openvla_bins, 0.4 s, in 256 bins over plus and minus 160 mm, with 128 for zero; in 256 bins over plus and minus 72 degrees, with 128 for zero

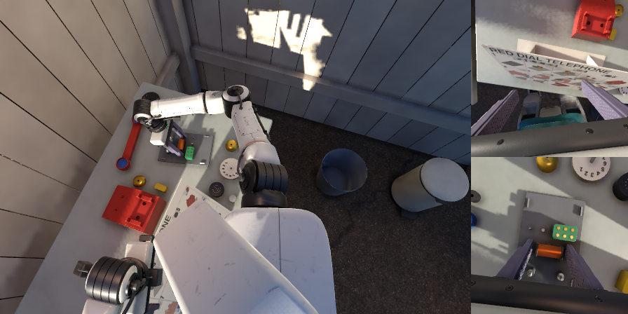R -215 -49 1116, 30 38 88, -12 93 -36, 66. L -192 287 684, 1 36 93, 3 -93 36, 128. Base. Camera 1058, -1 -36 -93

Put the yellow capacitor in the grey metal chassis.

127 123 106 128 127 129 131 128 128 128 128 128 128 255 128 128 128
